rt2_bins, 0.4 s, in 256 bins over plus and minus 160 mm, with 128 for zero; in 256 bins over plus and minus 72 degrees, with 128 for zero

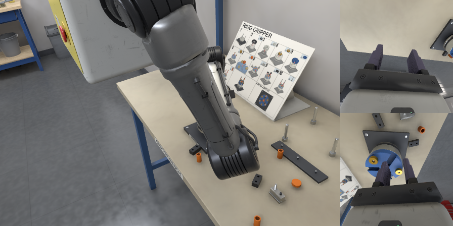R 283 -17 166, -1 -1 -100, -98 -20 1, 33. L 350 358 229, 0 0 -100, -6 -100 0, 60. Base. Camera -140 -662 698, 32 75 -58, 88 -46 -11

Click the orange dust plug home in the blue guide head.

0 151 59 109 128 128 152 142 128 128 128 128 128 128 91 128 128 128
